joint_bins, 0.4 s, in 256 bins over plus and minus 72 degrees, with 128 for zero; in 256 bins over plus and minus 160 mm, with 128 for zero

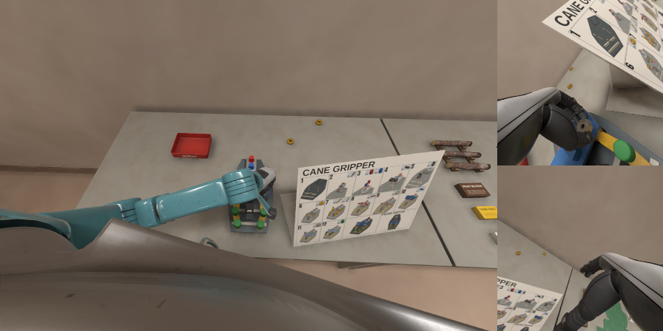R joints 94 70 -44 112 82 -103 36, 426 -362 1298, 0 0 -100, 100 0 0, 96, tips 15 -12 123, 21 106 124, 4 106 125. L joints 22 21 -58 117 0 -81 47, 371 36 874, 0 -1 -100, -96 27 0, 22, tips 14 -28 125, 24 -64 125, 6 -65 125. Torso joints 384. Base. Head 15 57. Camera 111 18 1426, 52 14 -84, 26 -97 0

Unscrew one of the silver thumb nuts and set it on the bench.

128 128 128 128 128 128 128 255 128 128 128 128 128 128 128 128 128 121 98 133 109 88 89 173 20 128 128 128 128 128 128 128 128 128 128 128 128 128 128 128
